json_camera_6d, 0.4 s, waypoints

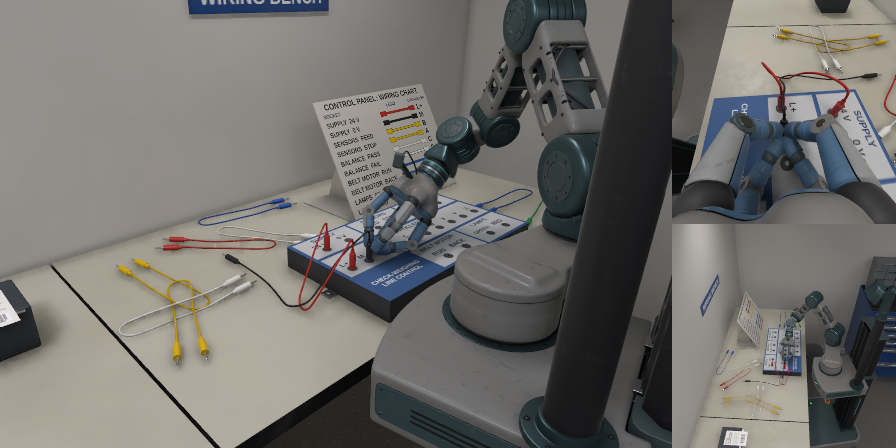R 76 41 957, -62 77 -15, -8 13 99, 3, tips 0 -14 154, 13 0 155, 0 8 152, -9 0 153. Base. Camera 1317, 0 -91 -41
{"arm": {"position": [0.076, 0.041, 0.957], "rotation": [-0.783, -0.622, 0.018, -0.077, 0.125, 0.989], "gripper": 0.003, "thumb": [0.000, -0.014, 0.154], "index": [0.013, 0.000, 0.155], "middle": [0.000, 0.008, 0.152], "ring": [-0.009, 0.000, 0.153]}, "base": [0.000, 0.000, 0.000]}

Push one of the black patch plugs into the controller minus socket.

{"arm": {"position": [0.075, 0.038, 0.955], "rotation": [-0.784, -0.620, 0.016, -0.076, 0.122, 0.990], "gripper": 0.000, "thumb": [0.000, 0.008, 0.140], "index": [-0.021, 0.000, 0.128], "middle": [0.000, -0.020, 0.129], "ring": [0.020, 0.000, 0.130]}, "base": [0.000, 0.000, 0.000]}
